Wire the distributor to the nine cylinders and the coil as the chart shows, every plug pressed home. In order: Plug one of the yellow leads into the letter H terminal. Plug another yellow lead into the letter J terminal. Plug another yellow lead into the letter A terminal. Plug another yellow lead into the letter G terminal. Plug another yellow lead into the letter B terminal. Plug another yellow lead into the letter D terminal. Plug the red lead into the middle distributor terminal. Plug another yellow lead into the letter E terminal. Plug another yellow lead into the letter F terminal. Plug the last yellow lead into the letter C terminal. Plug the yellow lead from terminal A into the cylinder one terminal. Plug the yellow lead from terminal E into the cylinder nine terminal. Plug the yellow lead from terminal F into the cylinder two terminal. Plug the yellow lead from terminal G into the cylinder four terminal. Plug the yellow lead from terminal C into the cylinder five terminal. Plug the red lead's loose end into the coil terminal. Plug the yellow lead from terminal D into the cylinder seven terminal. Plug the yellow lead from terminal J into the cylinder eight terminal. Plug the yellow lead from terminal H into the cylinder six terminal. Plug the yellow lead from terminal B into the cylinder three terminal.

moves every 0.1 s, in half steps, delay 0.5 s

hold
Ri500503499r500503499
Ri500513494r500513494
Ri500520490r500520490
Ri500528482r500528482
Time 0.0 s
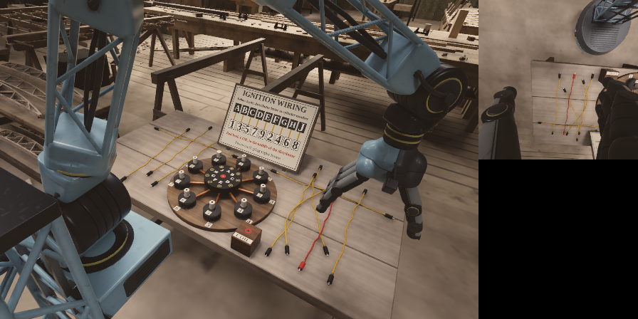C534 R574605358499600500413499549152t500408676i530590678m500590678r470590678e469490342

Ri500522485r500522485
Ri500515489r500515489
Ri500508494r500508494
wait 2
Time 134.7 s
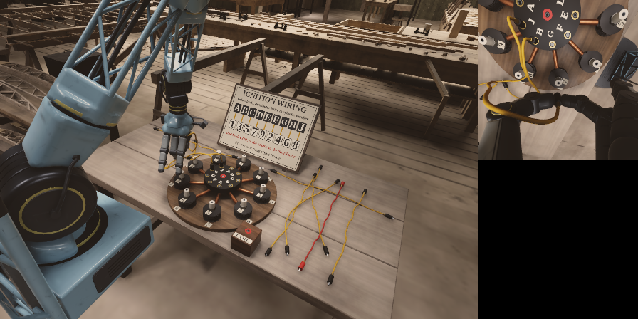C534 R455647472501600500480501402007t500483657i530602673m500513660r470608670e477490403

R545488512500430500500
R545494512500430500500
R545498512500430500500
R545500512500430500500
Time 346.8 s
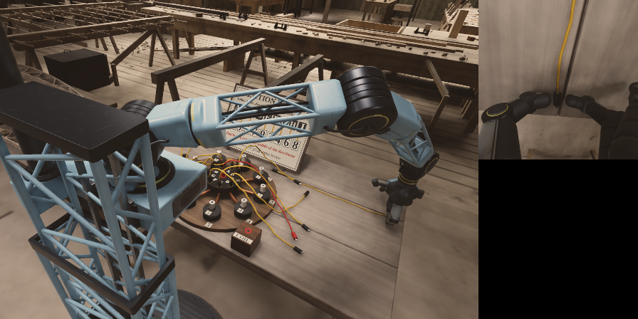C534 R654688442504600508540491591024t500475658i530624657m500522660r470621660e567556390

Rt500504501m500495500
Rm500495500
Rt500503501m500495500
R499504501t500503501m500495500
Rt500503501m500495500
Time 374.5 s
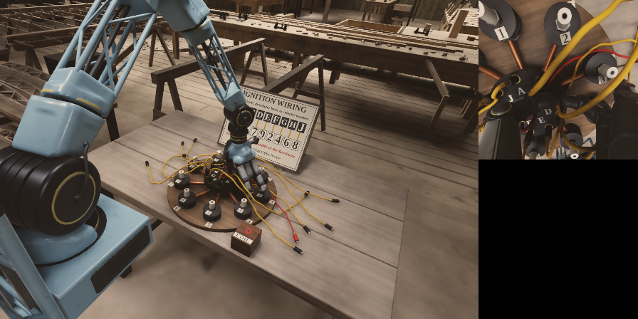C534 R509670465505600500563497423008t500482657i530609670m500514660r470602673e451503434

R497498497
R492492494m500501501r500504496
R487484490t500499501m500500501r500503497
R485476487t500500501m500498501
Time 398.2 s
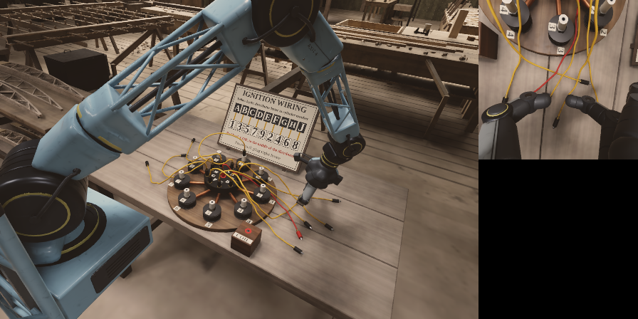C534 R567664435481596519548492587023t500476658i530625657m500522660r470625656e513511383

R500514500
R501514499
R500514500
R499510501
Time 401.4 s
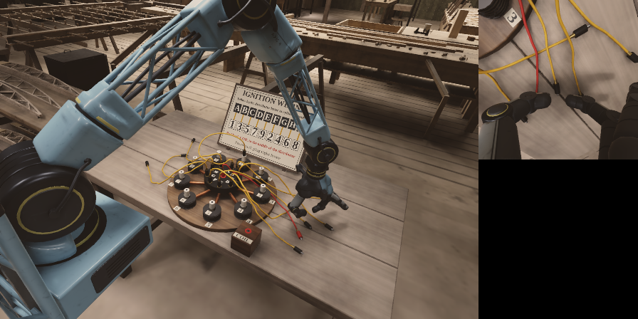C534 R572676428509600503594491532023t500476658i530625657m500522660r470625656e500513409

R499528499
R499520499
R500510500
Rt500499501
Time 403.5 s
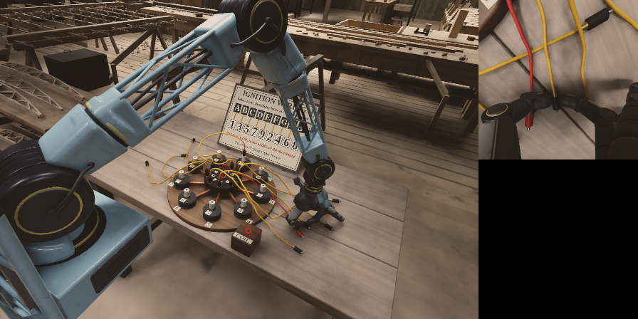C534 R572690428508600503594492533011t500477657i530625657m500511660r470625656e507523411

R501494501i500492506r500492506
R501488501i500492505m500475482r500492505
R499484499501500499500t500517491i500492505m500474482r500492505
R492480497507498502500i500492505r500492505
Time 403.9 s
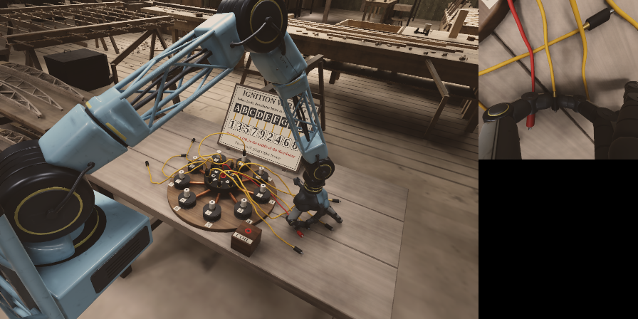C534 R572690428508600503594492533006t500479656i530619662m500508659r470619662e507523410

R483478491513496504500t500517491i500492505r500492505e517470445
R479472484520494509500i500492505r500492505e527466418
R471470484527492513500e536466396
R466470482531490515500e537470386
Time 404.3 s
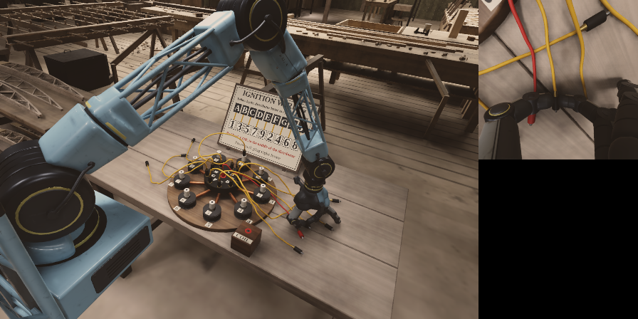C534 R572689428508600503594491533005t500480657i530609669m500509659r470609669e506522410

R461472480532490516500e536478385
R458470479534490518500e533486387
R454468478536490520500e529492392
R447466474541488522500e526500400
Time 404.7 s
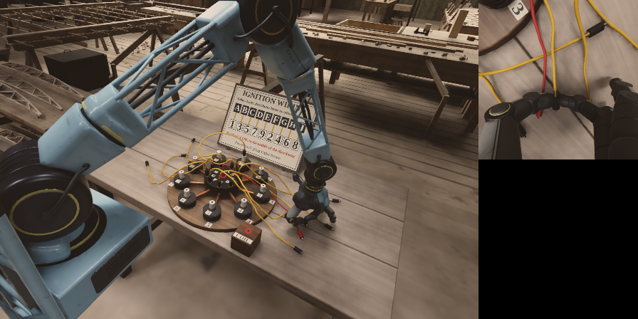C534 R568684426504599514593491535005t500481657i530600674m500509660r470600674e508516400

R443466472543488525500e529508400
R441464473543488525500
R441466471543488528500
R440470469543488528500
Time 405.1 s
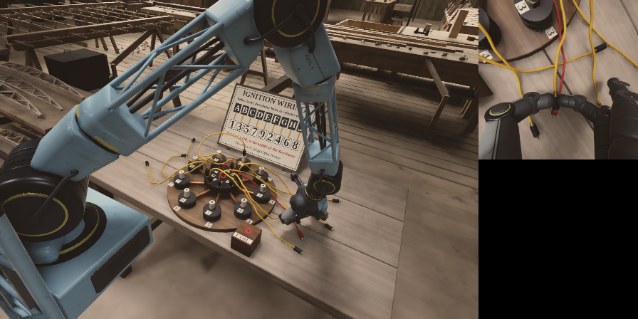C534 R559677423492593535591493540005t500481657i530598675m500509660r470598675e515511378

R440472472542488529500
R441472473542488529500
R441476473542488529500
R443480472542488532500
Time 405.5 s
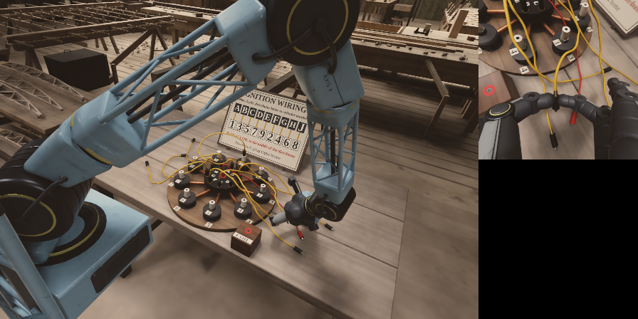C534 R546669418474576559588494546005t500481657i530598675m500509660r470598675e520511357

R448484475539490532500
R455490479536490529500
R461496482531490526500
R469502485526492522500
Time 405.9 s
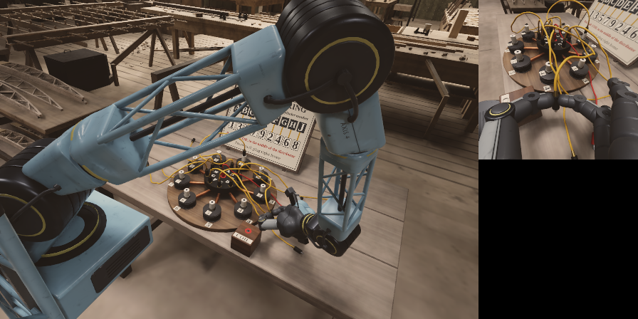C534 R533663413456550575585496552005t500481657i530598675m500509660r470598675e526519339

R478508488521494519500
R485514493515496513500
R490518498508498509500
R494522500
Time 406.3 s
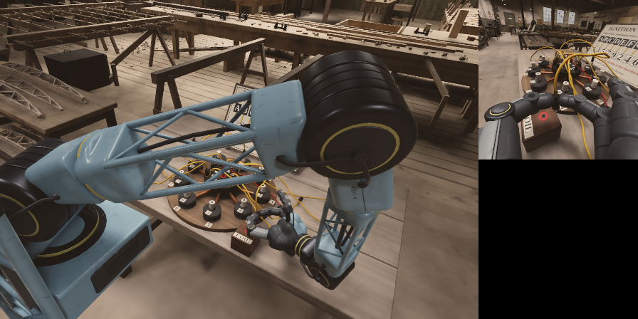C534 R524659409445522581582498557005t500481657i530598675m500509660r470598675e533534326

R499522499
R499518499
R499514499
R500510500
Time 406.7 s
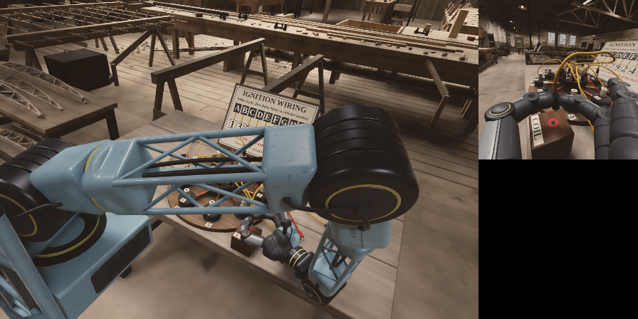C534 R518660406440501580580500560005t500481657i530598675m500509660r470598675e537548321

R500506500
R500504500
Re501500507
hold
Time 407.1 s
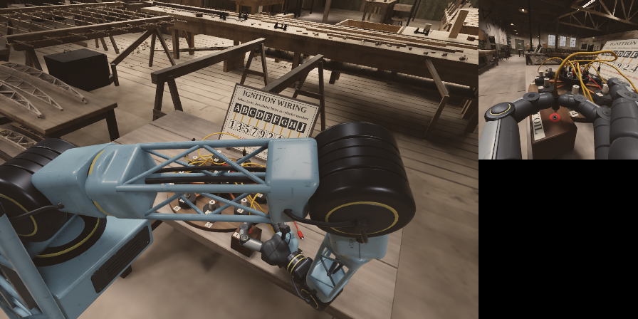C534 R518664406440500580580500560005t500481657i530598675m500509660r470598675e538554321

hold
hold
R497502503499500501500
R497506506497500503500
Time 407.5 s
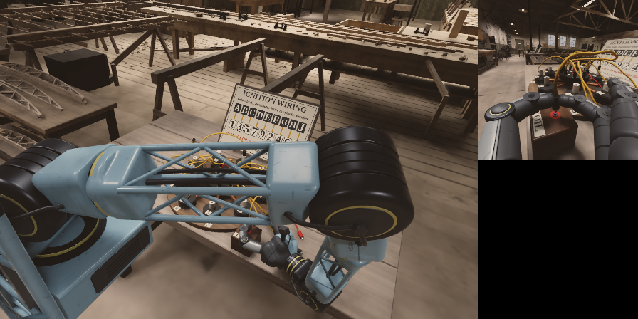C534 R518666406440500580580500560005t500481657i530598675m500509660r470598675e539555321

R496508504
R499508501500500503500
R499508501
R499508501
R499510501
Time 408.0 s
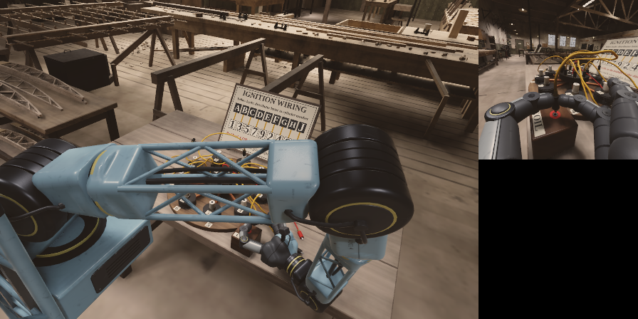C534 R518666406440500580580500560005t500481657i530598675m500509660r470598675e539555322

R500510500
R500512500t500518490i500501499m500473481
R500514500
R500514500
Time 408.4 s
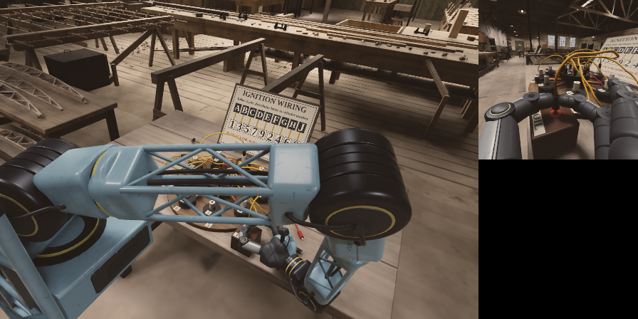C534 R517668407440500580580503560005t500481657i530598675m500509660r470598675e539557323

R500512500i500498500m500472480
R500508500
R500506500i500497501
hold
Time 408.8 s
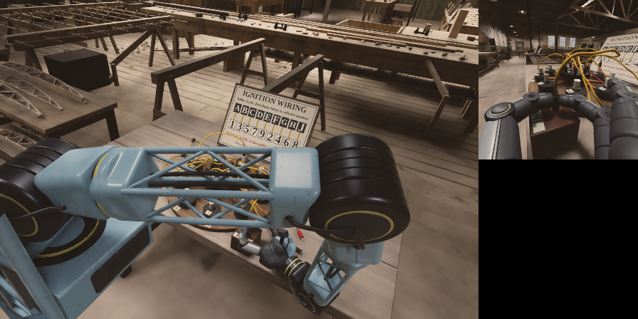C534 R517669407440499580580503560005t500481657i530598675m500509660r470598675e540559323

hold
R500504500t500509495m500485491
R500500500t500499500i500501500m500499500
Rm500500501
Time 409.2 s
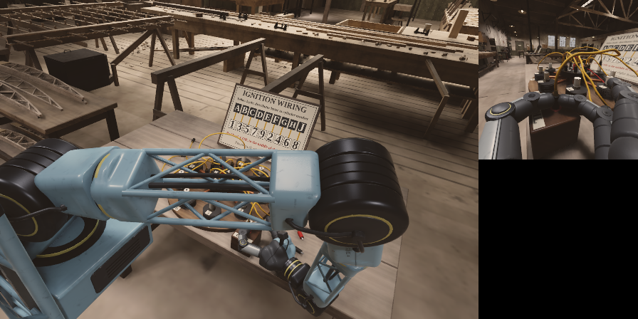C534 R517671407440500580580503560005t500481657i530596675m500509660r470598675e540561323

R499500501499500499500m500501500
R499500501496500496500t500499500
R499500501490498493500m500501499
R499500501486498488500t500495499i500501499m500505499r500502499
R499500501482500484500t500491500i500514492m500512499r500514492
R499498501476500481500t500487501i500517490m500515499r500515491
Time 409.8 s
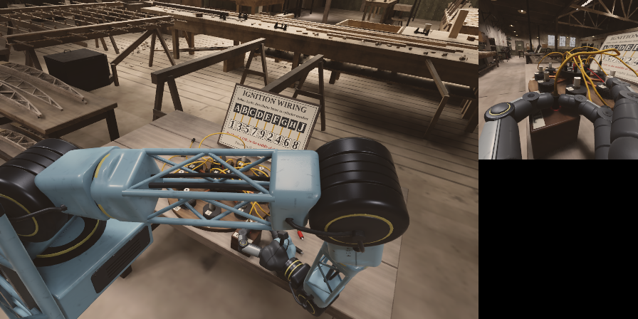C534 R518671407440500580580503560007t500480658i530597676m500510661r470598675e540560323

R497498500474500478500t500493500i500519488m500510500r500513491
R499498501471498475500t500499500i500515489r500507495
R500498500467498474500t500503500i500511491m500500501r500513489
R499498501462498470500t500504500i500508494
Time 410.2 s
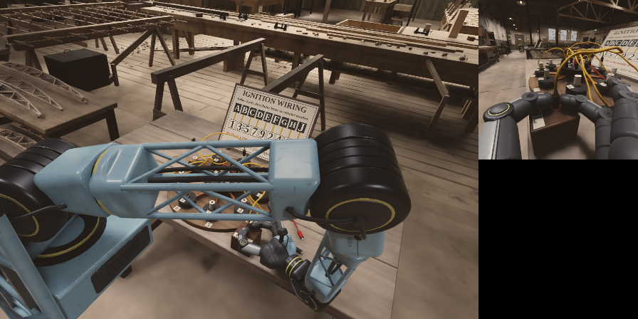C534 R517671407439508579579503561011t500478657i530597676m500512660r470598675e539555325

R497498503461500468500
R497498503460500467500r500508493e442398578
R499498501458498468500r500505496
R497498503458498468500r500505496
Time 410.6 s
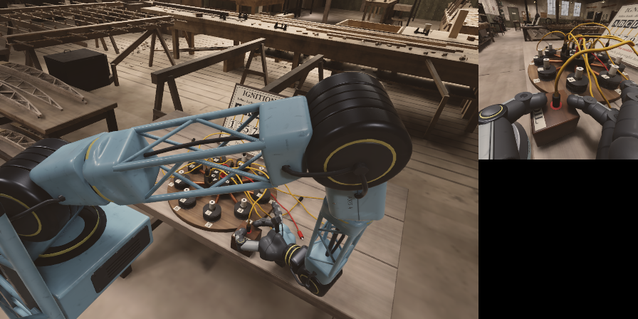C534 R517672407442531575580502560033t500469657i530617663m500525660r470611668e535539331

R497498503458498468500
R499498501461498468500
R497498503462498470500e435444582
R496500501464498471500r500502498e439454575
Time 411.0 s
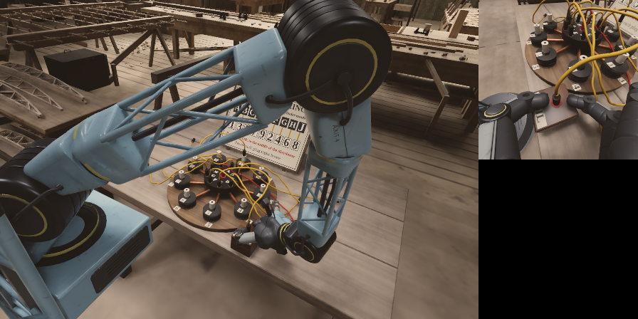C534 R517673407453562562580501560029t500473657i530625657m500525660r470620661e525518344

R497500503467500474500e443464577
R499500504471500478500e446474580
R499500504475500480500
R499500501478498483500e445488584
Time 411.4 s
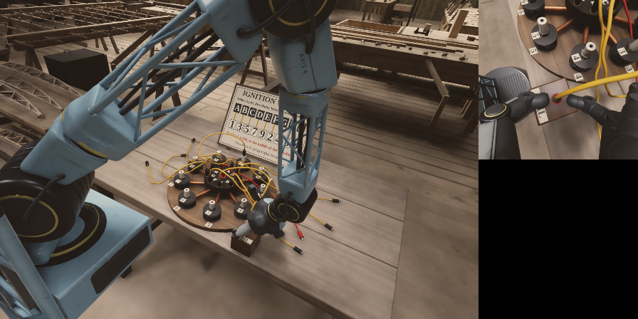C534 R517673406467584543580501560028t500473657i530624657m500525660r470623658e512502361

R497500503479498484500
R499502501482500487500
R497502503485500490500
R497502500490500493500
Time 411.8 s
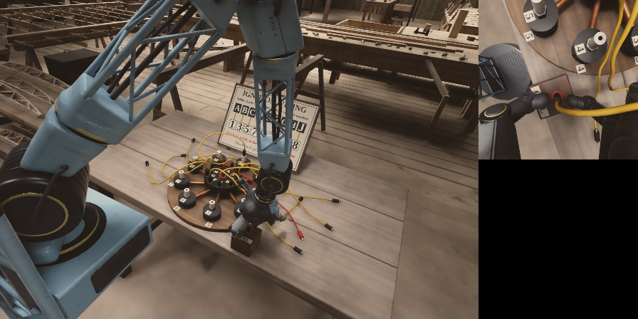C534 R517673406484597520580500560028t500473657i530624657m500524660r470623659e500494376

R500500500
hold
hold
hold
